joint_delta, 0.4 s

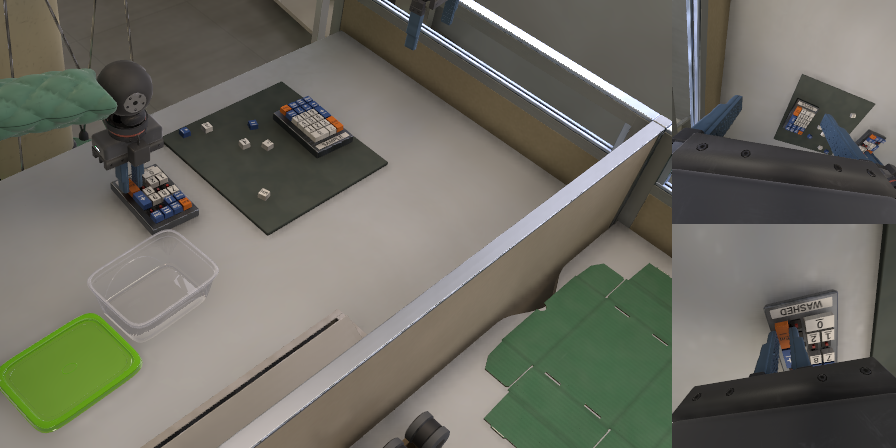R joints 62 58 -84 129 -114 85 -98, 556 -225 42, 0 0 -100, 19 98 0, 16. L joints 85 47 -79 98 87 -97 50, 821 257 285, 0 0 -100, 0 -100 0, 110. Torso joints 662. Camera 1389 -927 1088, -35 60 -72, 78 61 13

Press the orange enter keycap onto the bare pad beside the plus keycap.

R500499500500500500501515 L500500500501500500500500
